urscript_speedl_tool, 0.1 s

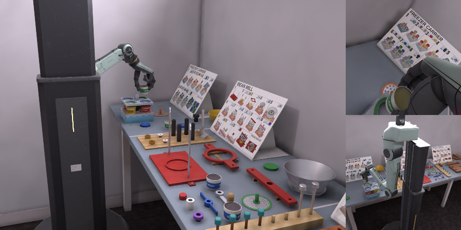R -165 423 1950, 1 100 1, 84 -1 54, 44, tips 20 22 149, 31 85 150, 8 85 150, -13 51 67. Base. Camera 600, 1 29 96, 100 -2 0

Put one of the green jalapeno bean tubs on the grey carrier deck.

speedl(in_tool([0.007, -0.039, 0.030, 0.01, 0.01, 0.08]), a=5)
rq_move(191)
set_thumb([0.000, 0.000, 0.000])
set_index([0.000, 0.000, 0.000])
set_middle([0.000, 0.000, 0.000])
set_ring([0.000, 0.000, 0.000])
set_base([0.000, 0.000, 0.00])
